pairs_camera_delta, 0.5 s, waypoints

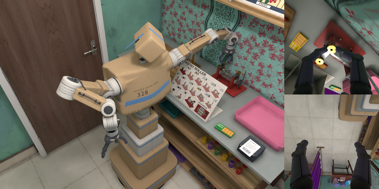R -150 298 1303, 1 72 69, 80 -42 42, 126, tips 0 -74 146, 0 74 147. L 681 -263 1966, -3 72 70, 98 16 -12, 19, tips 0 18 145, 0 -18 146. Base. Camera 1345, -2 -72 -69

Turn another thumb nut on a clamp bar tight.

R: position x=+0 y=+0 z=+0 | L: position x=+0 y=+0 z=-1 rotation rx=-0.7 ry=-28.6 rz=-27.3 grip=+8 thumb thumb_x=+0 thumb_y=+4 thumb_z=+0 index index_x=+0 index_y=-4 index_z=+0
